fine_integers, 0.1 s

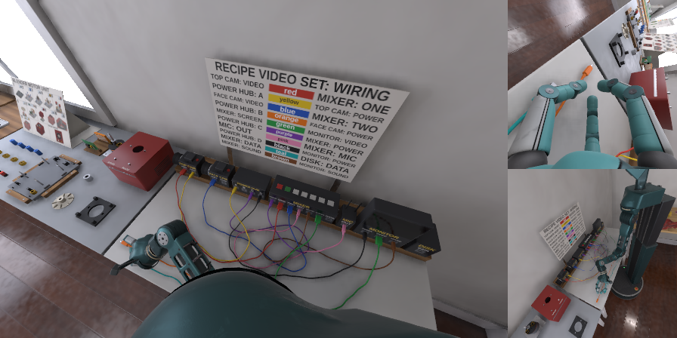R 451 309 51, 58 63 -51, 81 -40 43, 20, tips 0 -19 153, 16 9 153, -16 9 152. Base. Head -18 50. Camera 104 -23 734, 61 -20 -76, -30 -95 0
45072,30872,5070,-20411,-16271,-14629,2041,0,-1875,15255,1577,911,15266,-1607,928,15215,0,0,0,-3085,8692

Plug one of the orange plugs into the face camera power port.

44424,31313,4558,-19946,-16549,-14395,2097,0,-1807,15204,1620,904,15279,-1552,912,15207,-4,0,0,-3083,8693
